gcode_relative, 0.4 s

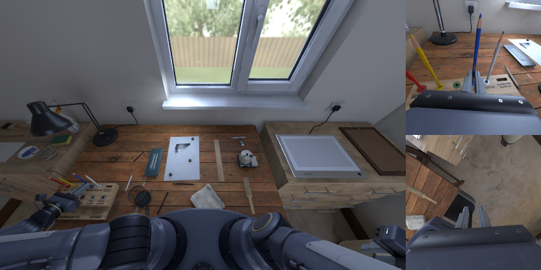R 35 -471 282, 0 0 -100, -76 -65 0, 22. L 292 598 88, 89 -19 -41, -21 -98 0, 6. Base. Head 0 50. Camera 47 2 779, 64 0 -77, 0 -100 0

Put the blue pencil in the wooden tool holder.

T2 G91 G1 X-1.7 Y0.6 Z-18.2 A-0.5 B-2.3 C0.0 S0.3
